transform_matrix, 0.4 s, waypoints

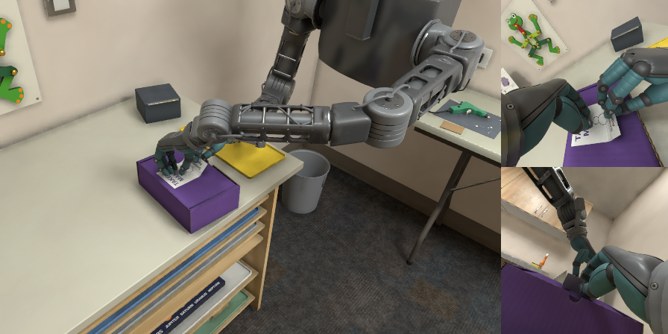R 584 -86 915, 88 19 -44, 46 -3 89, 0, tips 14 41 124, 21 53 124, 4 54 123, -12 54 121. L 641 -88 910, 2 -5 -100, -32 94 -6, 8, tips 17 -35 125, 21 -58 125, 4 -58 125, -12 -59 122. Base. Camera 1106 613 1577, -57 -55 -61, -73 67 8
right matrix: -0.158 0.456 0.876 0.584 0.981 -0.032 0.194 -0.086 0.116 0.890 -0.442 0.915; gripper: 0.000; thumb: 0.014 0.041 0.124; index: 0.021 0.053 0.124; middle: 0.004 0.054 0.123; ring: -0.012 0.054 0.121
left matrix: -0.946 -0.323 0.019 0.641 -0.324 0.944 -0.055 -0.088 0.000 -0.058 -0.998 0.910; gripper: 0.008; thumb: 0.017 -0.035 0.125; index: 0.021 -0.058 0.125; middle: 0.004 -0.058 0.125; ring: -0.012 -0.059 0.122
base: 0.000 0.000 0.000

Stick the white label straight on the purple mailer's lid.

right matrix: -0.160 0.455 0.876 0.582 0.980 -0.032 0.195 -0.086 0.117 0.890 -0.441 0.916
left matrix: -0.947 -0.322 0.018 0.640 -0.322 0.945 -0.054 -0.088 0.000 -0.057 -0.998 0.899; gripper: 0.007; thumb: 0.013 -0.036 0.124
